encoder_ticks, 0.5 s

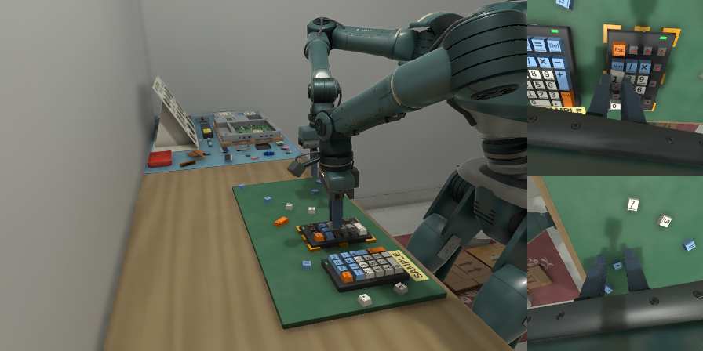R joints 104 46 -122 122 -94 66 -16, 369 -182 102, 1 1 -100, 100 -1 1, 25. L joints 96 13 -118 95 -83 64 68, 415 21 71, -5 1 -100, -18 -98 0, 15. Torso joints 393. Base. Camera 709 652 447, -20 -91 -37, -97 23 -3
3229,2574,656,3437,980,2796,1871,25,3141,2195,710,3126,1104,2780,2816,15,393,0,0,2048

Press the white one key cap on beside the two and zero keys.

3236,2599,652,3437,982,2803,1847,25,3147,2198,690,3236,1057,2749,3039,11,394,0,0,2048
